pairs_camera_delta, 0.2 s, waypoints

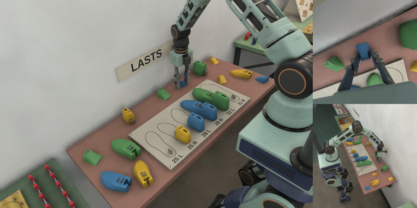R 133 -112 1203, 10 76 65, 83 -42 37, 41. Base. Camera 724, -10 -76 -64

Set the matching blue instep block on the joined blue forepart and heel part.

position x=+0 y=-3 z=-6 grip=-14 | base forward=+0 left=+0 turn_left=+0.0
